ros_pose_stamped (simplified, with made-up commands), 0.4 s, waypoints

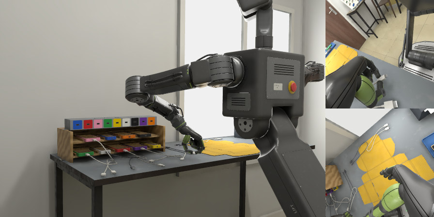R 470 -419 270, -4 91 -42, 55 -33 -77, 96, tips 15 -12 123, 21 106 124, 4 106 125, -13 107 122, -28 104 102. L 349 58 26, -3 3 -100, 55 84 0, 0, tips 18 -37 105, 19 -58 108, 7 -45 62, -10 -43 56, -22 -42 51. Base. Camera -733 999 303, 81 -58 -5, -58 -82 1
right_pose: {position: {x: 0.4702, y: -0.4187, z: 0.2701}, orientation: {x: -0.804, y: -0.251, z: -0.140, w: 0.521}}
right_gripper: {position: 0.0960}
right_thumb: {thumb_x: 0.0149, thumb_y: -0.0120, thumb_z: 0.1231}
right_index: {index_x: 0.0211, index_y: 0.1056, index_z: 0.1242}
right_middle: {middle_x: 0.0040, middle_y: 0.1063, middle_z: 0.1253}
right_ring: {ring_x: -0.0125, ring_y: 0.1067, ring_z: 0.1216}
right_little: {little_x: -0.0282, little_y: 0.1044, little_z: 0.1022}
left_pose: {position: {x: 0.3485, y: 0.0578, z: 0.0256}, orientation: {x: -0.285, y: -0.958, z: -0.008, w: 0.018}}
left_gripper: {position: 0.0000}
left_thumb: {thumb_x: 0.0176, thumb_y: -0.0371, thumb_z: 0.1052}
left_index: {index_x: 0.0186, index_y: -0.0585, index_z: 0.1076}
left_middle: {middle_x: 0.0066, middle_y: -0.0453, middle_z: 0.0623}
left_ring: {ring_x: -0.0101, ring_y: -0.0431, ring_z: 0.0559}
left_little: {little_x: -0.0221, little_y: -0.0421, little_z: 0.0509}
base: {forward: 0.0000, left: 0.0000, turn_left: 0.000}

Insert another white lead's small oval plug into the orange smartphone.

right_pose: {position: {x: 0.4700, y: -0.4183, z: 0.2703}, orientation: {x: -0.804, y: -0.251, z: -0.140, w: 0.520}}
left_pose: {position: {x: 0.3807, y: 0.0975, z: 0.0425}, orientation: {x: -0.326, y: -0.945, z: -0.007, w: 0.020}}
left_gripper: {position: 0.0002}
left_thumb: {thumb_x: 0.0196, thumb_y: -0.0511, thumb_z: 0.0981}
left_index: {index_x: 0.0212, index_y: -0.0439, index_z: 0.0981}
left_middle: {middle_x: 0.0066, middle_y: -0.0453, middle_z: 0.0622}
left_ring: {ring_x: -0.0104, ring_y: -0.0425, ring_z: 0.0561}
left_little: {little_x: -0.0214, little_y: -0.0413, little_z: 0.0508}
base: {forward: 0.0001, left: -0.0001, turn_left: 0.000}
